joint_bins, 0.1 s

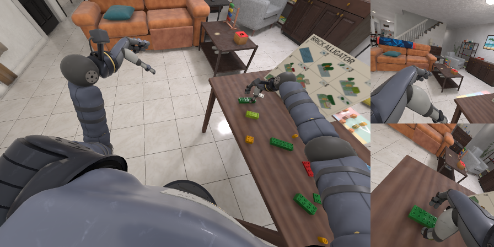R joints 64 15 -53 45 58 -54 -1, 745 -132 43, -3 8 -100, 93 38 0, 56, tips 15 11 124, 24 82 126, 6 82 125, -10 40 66, -22 39 59. L joints 12 30 27 142 42 -82 59, 479 311 323, 65 -52 -56, -75 -57 -33, 96, tips 15 12 123, 21 -106 124, 4 -106 125, -13 -107 122, -28 -104 102. Torso joints 615. Base. Camera 115 26 573, 50 20 -84, 37 -93 0

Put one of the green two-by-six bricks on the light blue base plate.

127 128 128 127 128 130 127 135 128 132 128 128 125 128 128 125 128 128 128 128 128 128 128 128 128 128 128 128 128 128 255 128 128 128 128 128 128 128 128 128 128 128 128 128 128 128 128 128 128 128
